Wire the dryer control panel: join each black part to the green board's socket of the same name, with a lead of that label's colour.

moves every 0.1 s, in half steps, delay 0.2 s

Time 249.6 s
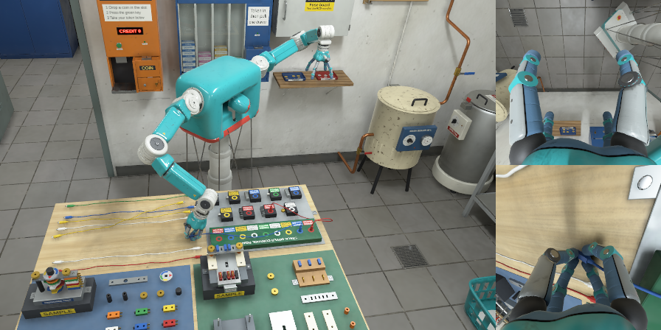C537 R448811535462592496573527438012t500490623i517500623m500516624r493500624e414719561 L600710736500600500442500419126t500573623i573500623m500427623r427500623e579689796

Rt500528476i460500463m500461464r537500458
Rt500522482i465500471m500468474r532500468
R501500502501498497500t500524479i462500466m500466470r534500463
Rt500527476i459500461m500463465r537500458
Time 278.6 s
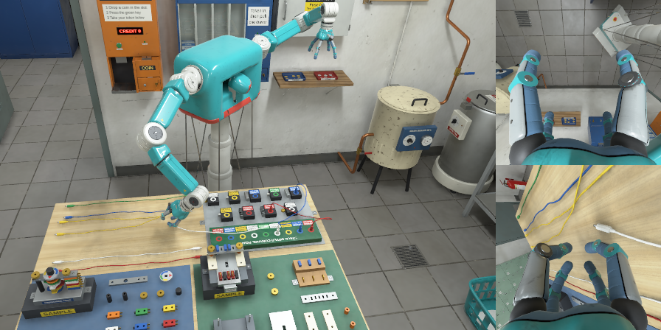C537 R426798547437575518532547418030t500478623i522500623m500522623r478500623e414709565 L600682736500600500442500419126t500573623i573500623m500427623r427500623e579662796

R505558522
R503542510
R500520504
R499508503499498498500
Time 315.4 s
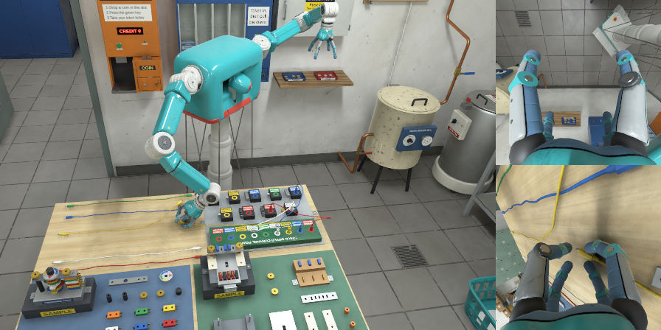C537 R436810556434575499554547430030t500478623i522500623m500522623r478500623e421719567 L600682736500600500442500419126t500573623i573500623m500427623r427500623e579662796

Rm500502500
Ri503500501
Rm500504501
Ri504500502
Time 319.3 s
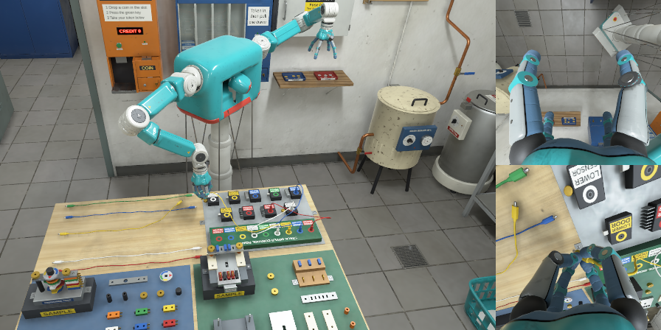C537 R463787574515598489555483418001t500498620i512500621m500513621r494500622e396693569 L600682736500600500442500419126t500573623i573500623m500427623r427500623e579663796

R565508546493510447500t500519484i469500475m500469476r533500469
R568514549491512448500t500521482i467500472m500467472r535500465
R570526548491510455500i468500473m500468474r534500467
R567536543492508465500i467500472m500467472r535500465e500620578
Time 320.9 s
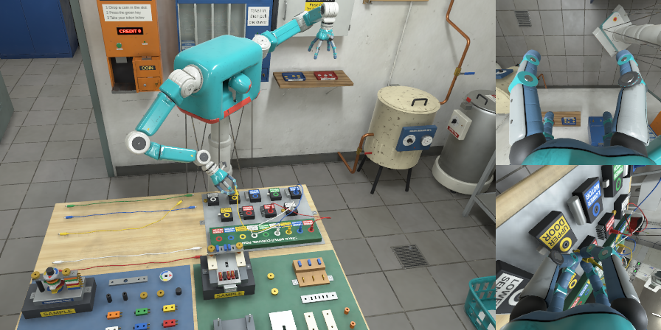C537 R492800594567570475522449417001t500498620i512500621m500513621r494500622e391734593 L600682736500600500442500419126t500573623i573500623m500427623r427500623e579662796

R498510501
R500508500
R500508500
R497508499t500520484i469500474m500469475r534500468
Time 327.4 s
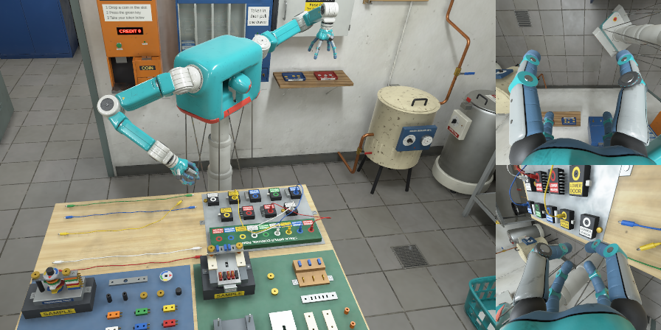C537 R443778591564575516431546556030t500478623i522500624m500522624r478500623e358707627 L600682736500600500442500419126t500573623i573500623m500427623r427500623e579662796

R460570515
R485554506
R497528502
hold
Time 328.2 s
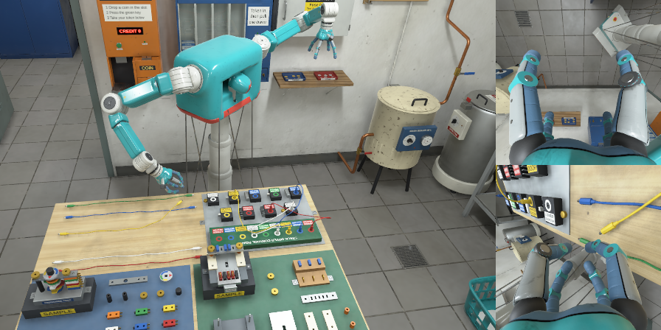C537 R430795596564575516431546555030t500478623i522500624m500522624r478500623e359713635 L600682736500600500442500419126t500573623i573500623m500427623r427500623e579662796

R500502496500488500500
R501508490500474500500
R502512487500462500500
R501512486500452500500
R501512486500448500500
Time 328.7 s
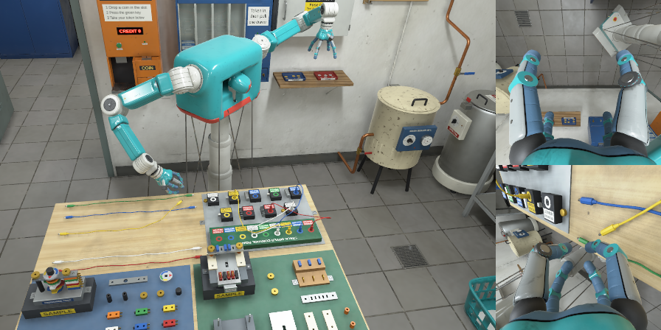C537 R430796595561575524424547546030t500478623i522500624m500522624r478500623e361716627 L600682736500600500442500419126t500573623i573500623m500427623r427500623e579662796

R502512487500448500500
R502514487498448501500
R500516488498448501500
R501524486500456500500
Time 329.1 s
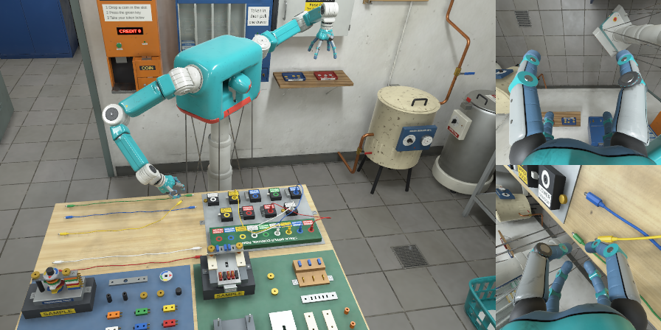C537 R430799592547575546413547513030t500478623i522500624m500522624r478500623e367719612 L600682736500600500442500419126t500573623i573500623m500427623r427500623e579662796

R502530483500466500500
R502534487500482500500
R501530493500494500500
R494518501500496500500
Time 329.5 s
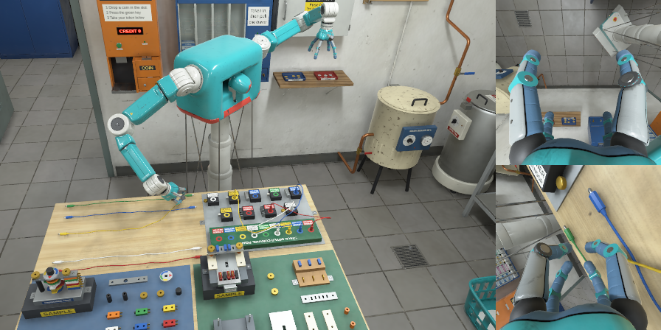C537 R430806589531575558413547486030t500478623i522500624m500522624r478500623e375724603 L600682736500600500442500419126t500573623i573500623m500427623r427500623e579662796

R488504507498492501500
R485498511498490501500
R485498511500490500500
R490504506500492500500
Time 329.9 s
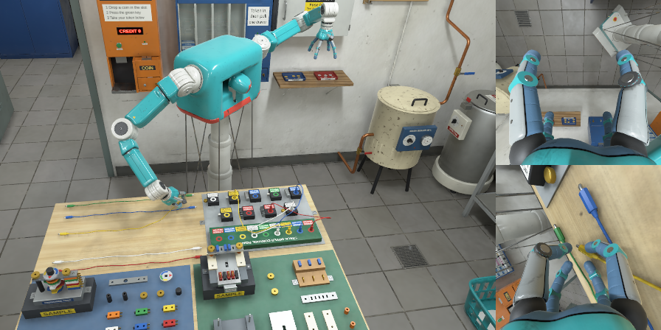C537 R428809590528575559413547482030t500478623i522500624m500522624r478500623e376725603 L600682736500600500442500419126t500573623i573500623m500427623r427500623e579662796

R497510502
R500512500
R500510500
Ri501500500
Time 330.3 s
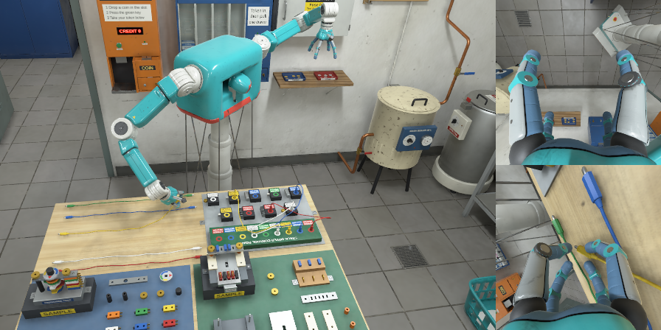C537 R427810591526575561414547478029t500478623i521500623m500521623r478500623e377726602 L600682736500600500442500419126t500573623i573500623m500427623r427500623e579662796

Ri503500501m500504501
hold
Ri505500502m500506502
Rt500504500i499500502m500500502r505500500
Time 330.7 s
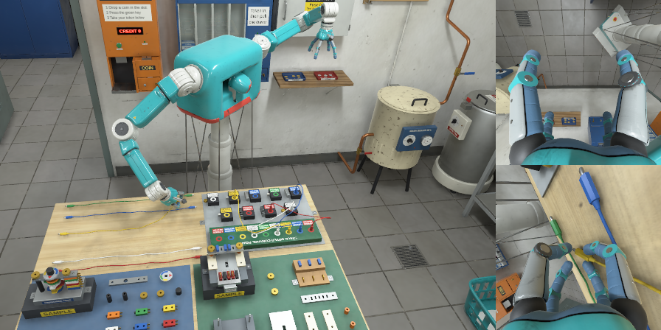C537 R427811591526576560414547478026t500478623i519500622m500518622r478500623e377726602 L600683736500600500442500419126t500573623i573500623m500427623r427500623e579662796

Rt500505500i498500501m500498501
Rt500505500i497500501r506500500
Rt500505500i502500501m500502501r506500500
Rt500505500r506500500
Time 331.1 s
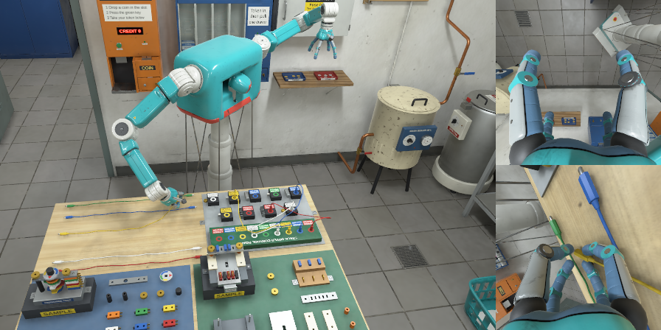C537 R426811590525576560414547478019t500483623i516500622m500516622r482500624e377726602 L600682736500600500442500419126t500573623i573500623m500427623r427500623e579662796

Rt500505500r506500500
Rt500505500r506500500
Rt500505500r506500499
Rt500505500r507500499
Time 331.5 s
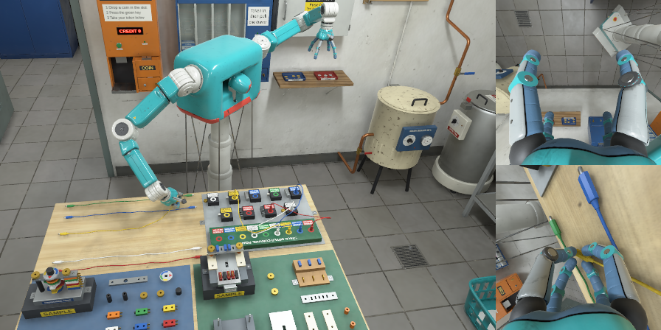C537 R426811591525576560414547478014t500489623i516500622m500516622r489500624e377726602 L600682736500600500442500419126t500573623i573500623m500427623r427500623e579662796

Rt500505500r506500499
Rt500505500r505500500
Rt500507496i492500497m500493497r510500494
Rt500520485i474500483m500475484r528500477
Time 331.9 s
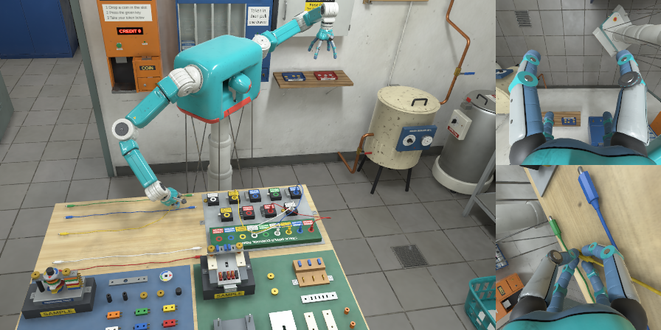C537 R426811591525576560414547478010t500493624i516500622m500516622r493500624e377726602 L600682736500600500442500419126t500573623i573500623m500427623r427500623e579662796

Rt500529472i462500466m500462467r539500456
Rt500530470i460500461m500461462r541500450
Rt500528472i462500462m500463463r540500451
Rt500527474r540500452
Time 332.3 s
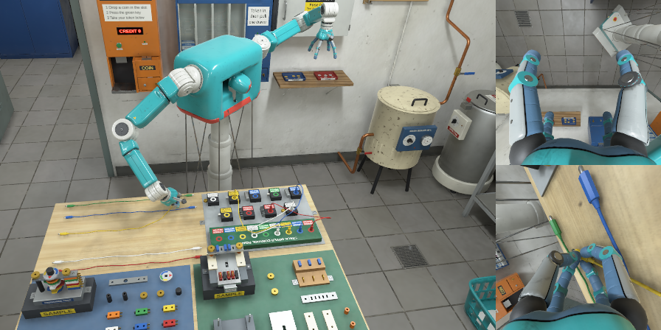C537 R427811591526575561414547478002t500497620i513500621m500513621r495500623e377726602 L600682736500600500442500419126t500573623i573500623m500427623r427500623e579662796

Rt500526475
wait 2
R500476500
R503444496498500501500
R515412489488494500500t500525477i464500465m500464466r538500456
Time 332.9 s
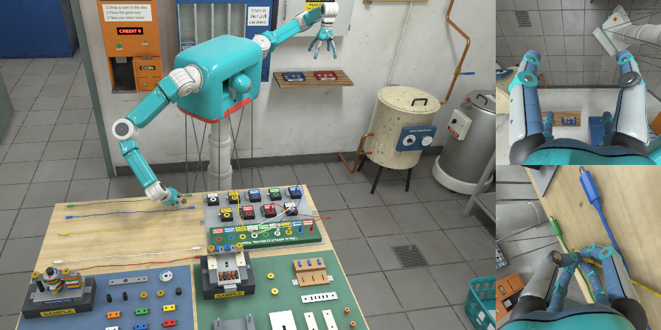C537 R427811591526575561414547478002t500497620i513500621m500513621r495500622e376725602 L600683736500600500442500419126t500573623i573500623m500427623r427500623e579662796

R530392483477488497500t500520483i469500474m500469475r534500467
R550394470465480494500t500519485i471500477m500471478r532500470
R564412459455474493500t500522482i467500472m500468473r535500464
R574436452449472492500t500520483i469500475m500469475r534500467
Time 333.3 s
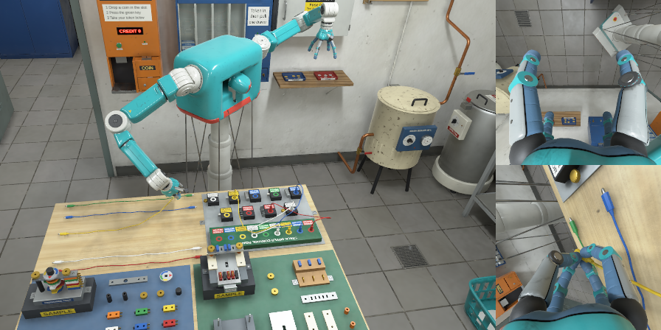C537 R431791587523582552417544467002t500497620i513500621m500513621r495500623e370711599 L600682736500600500442500419126t500573623i573500623m500427623r427500623e579662796

R578456447449472492500t500523480i466500470m500466470r537500461
R579472444449472492500t500519485i470500477m500471478r533500470
R577482445448472493500
R577490445448472493500
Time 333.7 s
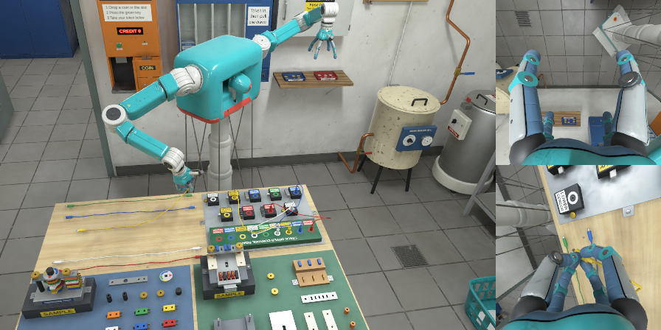C537 R448779576520595523430530435002t500497620i513500621m500513621r495500623e375707590 L600682736500600500442500419126t500573623i573500623m500427623r427500623e579662796

R575494446449472492500
R577498445449472490500
R578502443447472491500
R579506440448472493500t500520483i469500474m500469475r534500467
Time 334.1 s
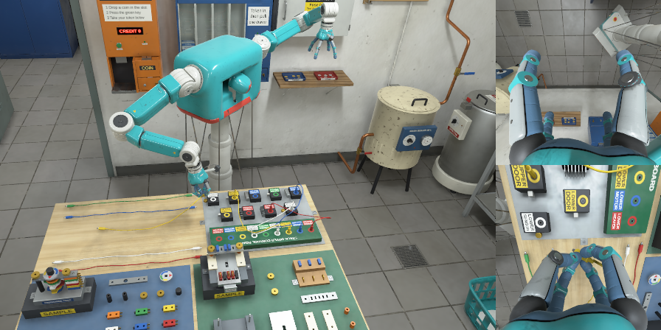C537 R465778562524596489448504415002t500497620i513500621m500513621r495500623e384713583 L600682736500600500442500419126t500573623i573500623m500427623r427500623e579662796

R581510436448474493500t500523480i466500469m500466470r537500461
R587520433448474493500t500525476i463500464m500464465r539500455
R589534430450474493500t500526474i462500461m500463462r540500452
R580554435462478494500t500526475i462500462
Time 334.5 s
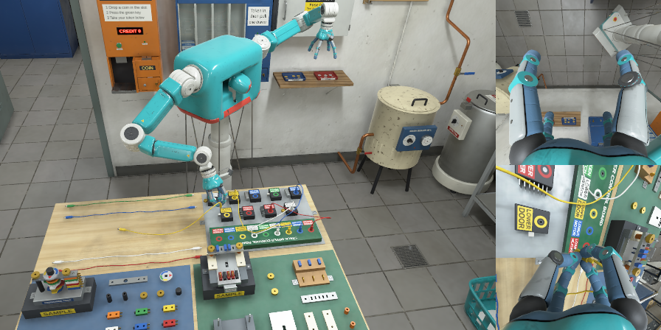C537 R484780548536584459466471411002t500497620i513500621m500513621r495500623e396726582 L600682736500600500442500419126t500573623i573500623m500427623r427500623e579662796

R565570448475486496500
R540568469487494498500
R516554487495498498500e529526511
R501530497t500525477i464500465m500464466r538500456
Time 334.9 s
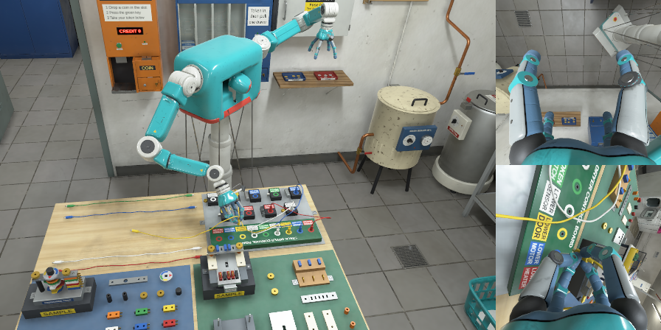C537 R501793535545570445477450417001t500498620i513500621m500513621r495500622e410738584 L601682736500600500442500419126t500573623i573500623m500427623r427500623e579662796

Rt500520483i469500474m500469475r534500467
Rt500519485i471500477m500471478r532500470
R498498501
hold
